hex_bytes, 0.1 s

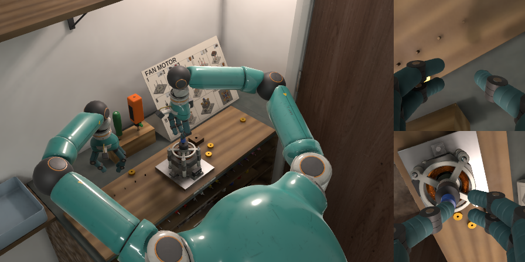R -63 866 1031, -1 100 8, -52 -7 85, 14, tips 0 -14 143, 12 17 146, -12 17 147. L -299 945 947, 3 100 0, -98 3 -18, 31, tips 0 25 145, 12 -24 147, -12 -24 147. Base. Camera 1046, -1 64 77, 100 1 0

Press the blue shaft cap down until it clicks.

8017FD808800800800D478007DE814800800800800800800800800800800800800C10800800800800800800800800800800800800
